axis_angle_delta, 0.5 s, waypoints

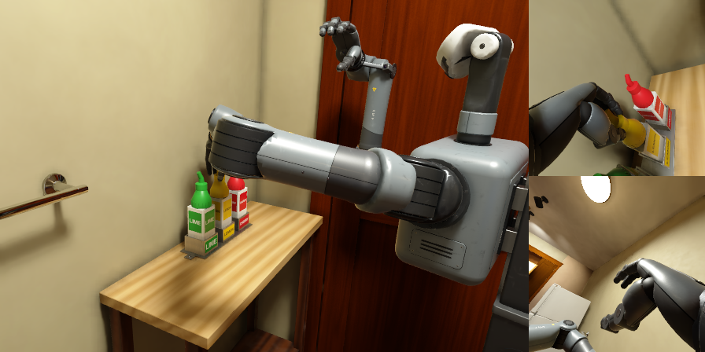R 369 19 572, -18 93 -32, 6 33 94, 68, tips 17 4 124, 27 89 125, 6 89 125, -16 89 121. L 676 115 212, 14 -7 -99, -83 54 -16, 24, tips 14 -27 123, 25 -67 125, 6 -69 125, -14 -60 121. Base. Camera -114 829 521, 63 -73 -28, -75 -66 4

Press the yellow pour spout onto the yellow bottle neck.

right position: 0.0 0.0 0.0; gripper: 6.9; thumb: 0.0 0.0 0.0; index: 0.0 -0.1 0.0; middle: 0.0 0.0 0.0; ring: 0.0 0.0 0.0
left position: 0.0 0.0 1.5; rotation: -0.95 -0.25 -0.19 0.1; gripper: 3.2; thumb: 0.0 0.4 0.0; index: 0.0 -0.5 0.0; middle: 0.0 -0.4 0.0; ring: 0.0 -0.5 0.0
base: 0.0 0.0 0.0
